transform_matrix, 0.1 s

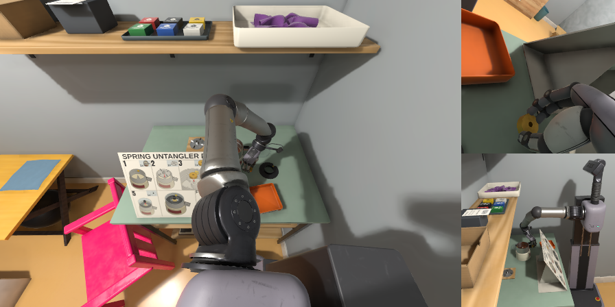R -9 -493 61, 0 1 -100, 69 72 1, 20, tips 12 23 104, 20 56 105, 5 56 105, -9 36 46. Base. Head -86 52. Camera 55 -79 693, 5 -62 -79, -100 -7 0
matrix: -0.721 0.693 0.001 -0.009 0.693 0.721 0.011 -0.493 0.006 0.009 -1.000 0.061; gripper: 0.020; thumb: 0.012 0.023 0.104; index: 0.020 0.056 0.105; middle: 0.005 0.056 0.105; ring: -0.009 0.036 0.046
base: 0.000 0.000 0.000
head: -1.497 0.900

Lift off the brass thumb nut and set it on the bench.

matrix: -0.682 0.731 0.004 -0.008 0.731 0.682 0.001 -0.493 -0.002 0.004 -1.000 0.022; gripper: 0.005; thumb: 0.014 0.042 0.098; index: 0.019 0.046 0.102; middle: 0.005 0.047 0.102; ring: -0.009 0.036 0.047
